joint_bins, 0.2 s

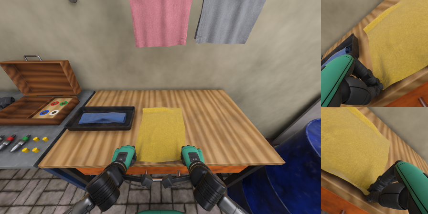R joints -6 36 -40 142 158 77 -126, 344 -106 816, 20 -1 -98, 98 0 20, 0, tips 16 44 125, 22 52 126, 8 50 127, -12 47 122, -28 49 109. L joints -8 40 -37 143 -19 -75 56, 345 121 820, 21 -1 -98, -98 -1 -21, 0, tips 13 -45 123, 22 -48 125, 6 -51 128, -13 -47 122, -28 -49 110. Torso joints 250. Base. Head 0 34. Camera 140 0 1311, 75 0 -66, 0 -100 0

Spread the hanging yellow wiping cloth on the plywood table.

129 128 128 130 129 130 127 0 128 128 128 128 128 128 128 128 128 128 128 128 128 128 128 128 128 129 129 129 128 128 1 128 128 128 128 128 128 128 128 128 128 128 128 128 128 128 128 128 128 128 128 128
